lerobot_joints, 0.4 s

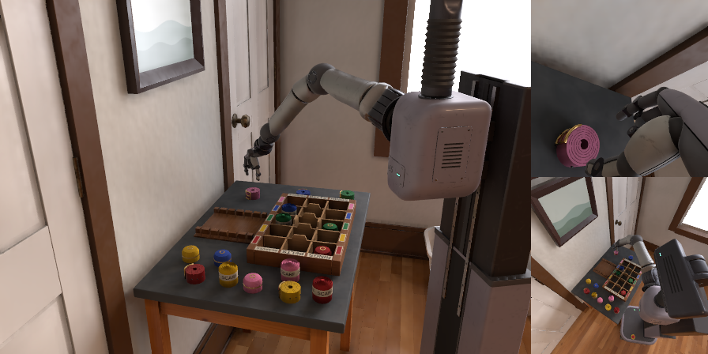R joints 126 62 -20 66 -69 -9 59, 377 -658 89, 0 1 -100, 49 -87 -1, 37, tips 13 5 104, 12 73 106, 5 37 62, -8 34 55. Torso joints 765. Base. Camera 524 887 679, -12 -93 -36, -99 13 -2
{"j1.pos": 125.9, "j2.pos": 62.2, "j3.pos": -19.7, "j4.pos": 65.9, "j5.pos": -68.7, "j6.pos": -9.1, "j7.pos": 59.2, "grip.pos": 46, "thumb_x.pos": 12.7, "thumb_y.pos": 5.0, "thumb_z.pos": 104.5, "index_x.pos": 12.5, "index_y.pos": 72.8, "index_z.pos": 105.6, "middle_x.pos": 5.3, "middle_y.pos": 37.0, "middle_z.pos": 61.8, "ring_x.pos": -8.5, "ring_y.pos": 33.6, "ring_z.pos": 55.3, "t1.pos": 764.7, "forward.pos": 0.0, "left.pos": 0.0, "turn_left.pos": 0.0}

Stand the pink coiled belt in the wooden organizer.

{"j1.pos": 121.7, "j2.pos": 61.7, "j3.pos": -18.2, "j4.pos": 64.6, "j5.pos": -68.3, "j6.pos": -7.4, "j7.pos": 61.1, "grip.pos": 51, "thumb_x.pos": 12.6, "thumb_y.pos": 1.0, "thumb_z.pos": 104.5, "index_x.pos": 12.5, "index_y.pos": 77.8, "index_z.pos": 105.6, "middle_x.pos": 5.3, "middle_y.pos": 37.1, "middle_z.pos": 61.7, "ring_x.pos": -8.5, "ring_y.pos": 33.6, "ring_z.pos": 55.4, "t1.pos": 764.6, "forward.pos": 0.0, "left.pos": -0.3, "turn_left.pos": 0.0}
